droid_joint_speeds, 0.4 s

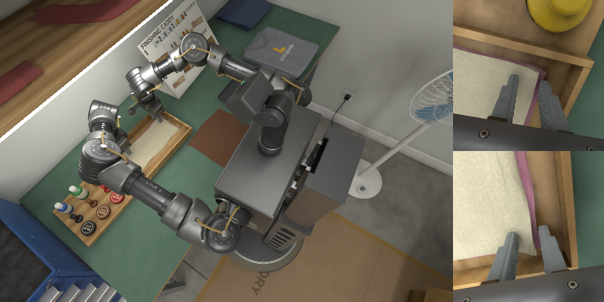R joints 108 -2 -124 65 -65 31 74, 631 -67 33, 0 0 -100, 100 -10 0, 26. L joints 109 5 -126 65 -65 31 56, 651 137 34, 0 0 -100, 100 -9 0, 25. Torso joints 591. Base. Camera -6 322 958, 25 -38 -89, -87 -49 -4

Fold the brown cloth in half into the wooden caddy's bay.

[0.01, -0.02, -0.02, -0.05, -0.01, 0.04, -0.03, 0.76, 0.01, -0.02, -0.02, -0.06, -0.01, 0.05, -0.04, 0.77, 0.000, 0.000, 0.000, 0.000]
